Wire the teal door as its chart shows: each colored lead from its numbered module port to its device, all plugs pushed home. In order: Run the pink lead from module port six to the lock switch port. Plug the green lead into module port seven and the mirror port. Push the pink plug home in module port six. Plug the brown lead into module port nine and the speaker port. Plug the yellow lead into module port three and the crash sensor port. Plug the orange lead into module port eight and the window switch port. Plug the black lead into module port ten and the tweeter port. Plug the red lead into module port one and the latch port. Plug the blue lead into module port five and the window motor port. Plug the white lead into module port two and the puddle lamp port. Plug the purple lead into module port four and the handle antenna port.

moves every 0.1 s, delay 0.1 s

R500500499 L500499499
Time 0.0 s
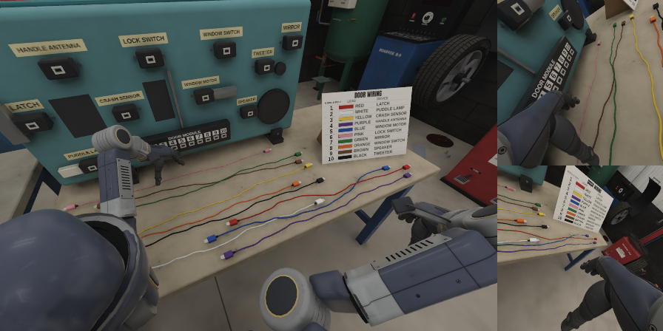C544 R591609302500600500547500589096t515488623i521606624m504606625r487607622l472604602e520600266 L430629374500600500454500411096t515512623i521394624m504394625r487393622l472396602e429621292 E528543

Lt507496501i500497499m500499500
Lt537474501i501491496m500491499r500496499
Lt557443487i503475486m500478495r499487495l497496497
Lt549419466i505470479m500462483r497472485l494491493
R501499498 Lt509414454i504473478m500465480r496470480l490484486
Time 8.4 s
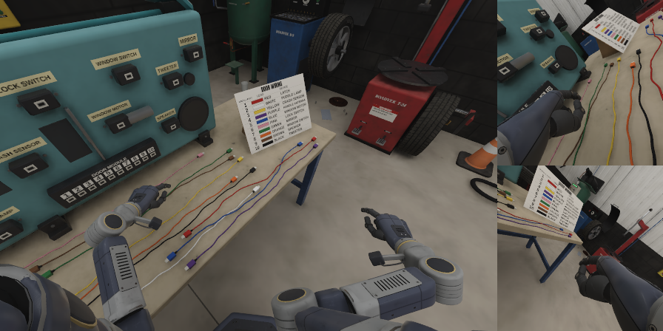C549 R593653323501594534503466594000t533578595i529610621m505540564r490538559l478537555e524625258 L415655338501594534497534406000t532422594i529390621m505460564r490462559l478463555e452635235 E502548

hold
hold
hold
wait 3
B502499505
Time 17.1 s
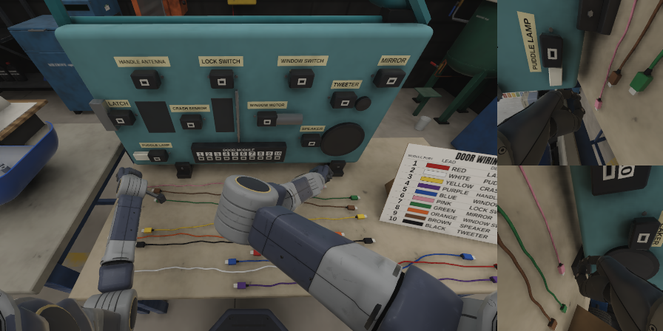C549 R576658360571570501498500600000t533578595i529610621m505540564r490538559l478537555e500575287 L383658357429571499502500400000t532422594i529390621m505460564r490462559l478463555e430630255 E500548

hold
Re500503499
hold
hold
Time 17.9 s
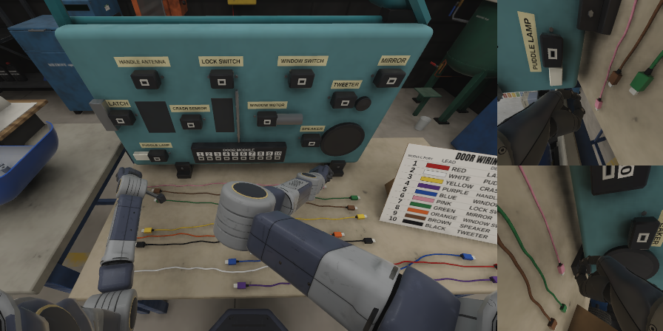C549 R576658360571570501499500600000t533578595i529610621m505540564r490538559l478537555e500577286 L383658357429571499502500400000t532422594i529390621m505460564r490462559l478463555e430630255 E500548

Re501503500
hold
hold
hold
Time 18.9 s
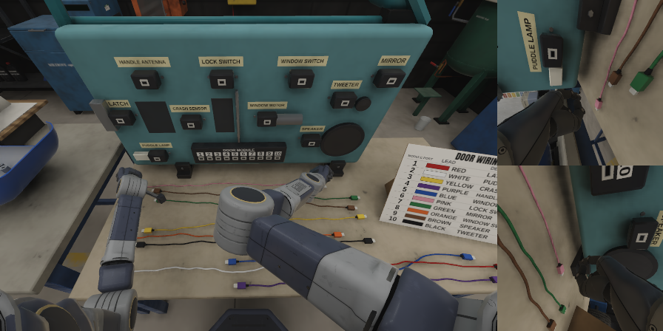C549 R577658361572570505496497600000t533578595i529610621m505540564r490538559l478537555e499581284 L383659357429571499502500400000t532422594i529390621m505460564r490462559l478463555e430630255 E500548

R504498501505494499500e499522487
R502498501505493500500e500526484
R500498500505492501500
R498499499504491501500e503531479
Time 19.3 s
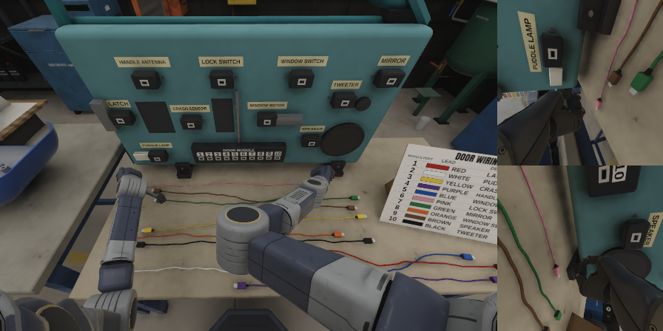C549 R578657362571569516487490599000t533578595i529610621m505540564r490538559l478537555e499591277 L383659357429571499502500400000t532422594i529390621m505460564r490462559l478463555e430630255 E500548

R496500498502491502500e506534476
R494502495500491503500e509535475
R494503492498492504500e511534474
R493503489496494504500e515533473
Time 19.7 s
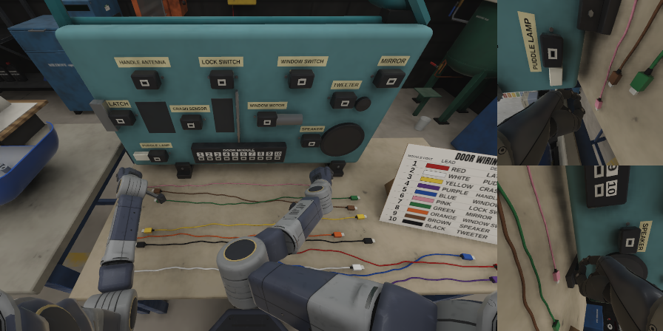C549 R575658361566570527474488596000t533578595i529610621m505540564r490538559l478537555e502606266 L383659357429571499502500400000t532422594i529390621m505460564r490462559l478463555e430630255 E500548

R494503486495496504500e518531472
R496503483493498504500e521530472
R498503481492501503500e524528474
R500501480493504501500e525525475
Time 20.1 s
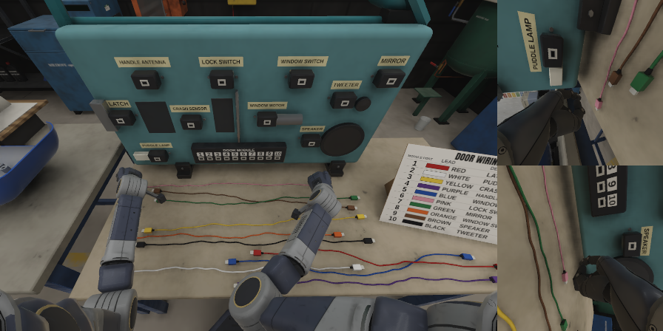C549 R573659355561576523469495595000t533578595i529610621m505540564r490538559l478537555e511619253 L383659357429571499502500400000t532422594i529390621m505460564r490462559l478463555e430630255 E500548

R503498480494506500500e527522476
R505496480495507499500e528520479
R506494481497509498500e527517481
R506492483499510497500e526514484
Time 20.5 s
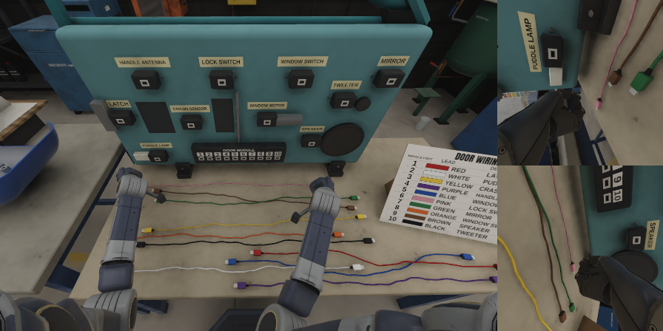C549 R574658346563576511478504597000t533578595i529610621m505540564r490538559l478537555e524628243 L383659357429571499502500400000t532422594i529390621m505460564r490462559l478463555e430630255 E500548

R506490485500509496500e525510487
R506490487501509496500e522508489
R506491489503508497500e519506492
R505492491503507498500e516505494
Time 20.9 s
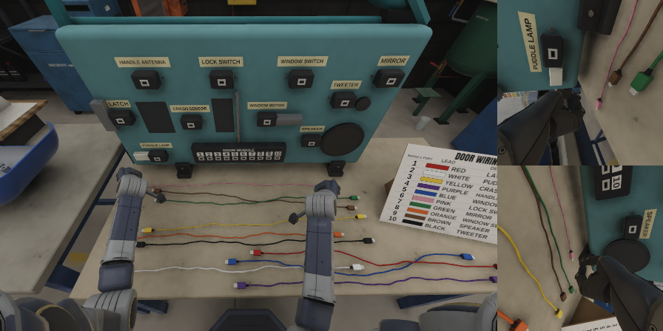C549 R577654340569572503492503600000t533578595i529610621m505540564r490538559l478537555e534632238 L383659357429571499502500400000t532422594i529390621m505460564r490462559l478463555e430630255 E500548

R503493493502505498500e512503496
R503494495502503498500
R502497497501502499500
R501499498
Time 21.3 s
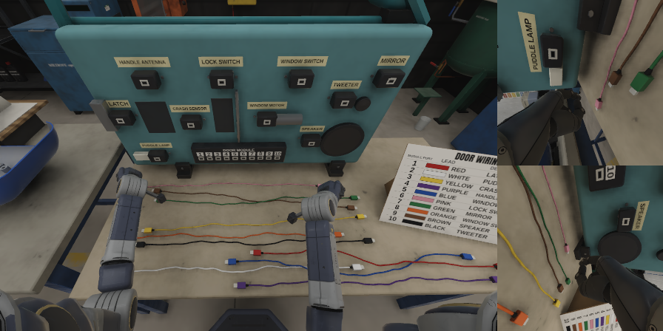C549 R578651338571570502498500600000t533578595i529610621m505540564r490538559l478537555e538633236 L383659357429571499502500400000t532422594i529390621m505460564r490462559l478463555e430630255 E500548

hold
hold
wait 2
R500500498
hold
